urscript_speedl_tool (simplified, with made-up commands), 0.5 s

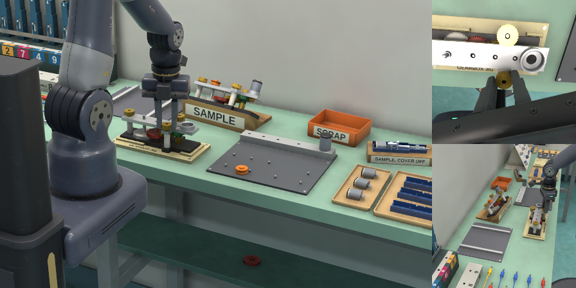R -111 701 1621, 0 100 0, 100 0 -10, 25. Base. Camera 782, 1 42 91, 100 -1 0

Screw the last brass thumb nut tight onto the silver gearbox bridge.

speedl(in_tool([-0.001, 0.000, 0.000, 0.00, 0.00, 2.06]), a=5)
rq_move(254)
set_base([0.000, 0.000, 0.000])
